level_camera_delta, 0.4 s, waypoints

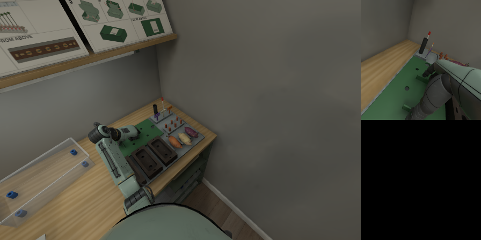R -319 698 529, -17 96 20, 74 -1 68, 83, tips 20 -13 147, 20 125 148, 8 53 89, -13 48 79. Base. Camera 748, 0 71 70, 100 0 0

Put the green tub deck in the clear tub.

R500500500500500500474t499510501i499491502m500500500r500501500 B500500500
